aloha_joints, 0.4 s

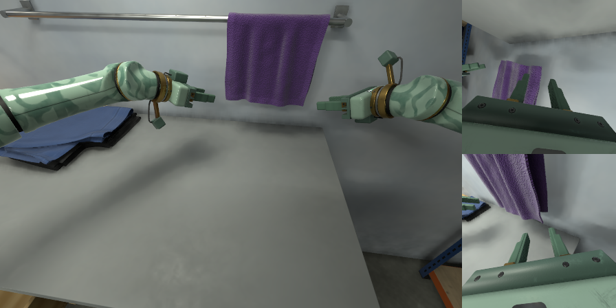R joints 104 41 -91 74 -78 28 -29, 761 -166 988, 68 61 -41, 67 -74 1, 40. L joints 104 41 -93 74 -76 27 -28, 762 163 988, 68 -61 -41, 67 75 0, 40. Torso joints 210. Base. Head 8 40. Camera 210 12 1252, 76 11 -64, 14 -99 0
[1.823, 0.711, -1.618, 1.295, -1.335, 0.470, -0.497, 0.36, 1.808, 0.720, -1.593, 1.298, -1.355, 0.486, -0.507, 0.36, 0.210, 0.000, 0.000, 0.000, 0.141, 0.698]

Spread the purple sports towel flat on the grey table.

[1.755, 0.547, -1.535, 1.045, -1.267, 0.525, -0.676, 0.36, 1.743, 0.558, -1.516, 1.057, -1.288, 0.530, -0.679, 0.36, 0.210, 0.000, 0.000, 0.000, 0.142, 0.698]
